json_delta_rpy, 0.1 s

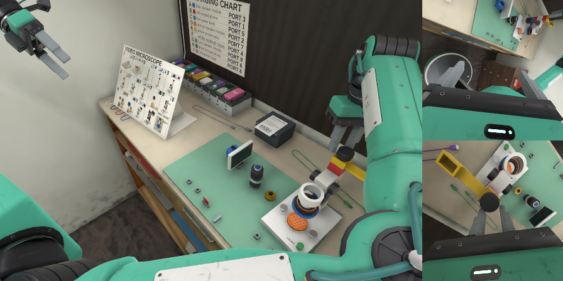R 617 -525 267, -9 1 -100, -52 85 5, 28. L 405 145 406, 13 -64 -76, -17 -77 62, 110. Camera 132 -470 651, 62 40 -68, 52 -85 -3

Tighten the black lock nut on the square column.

{"right": {"position": {"x": 0.0, "y": 0.1, "z": 0.0}}, "left": {"position": {"x": 0.0, "y": 0.1, "z": 0.0}}}
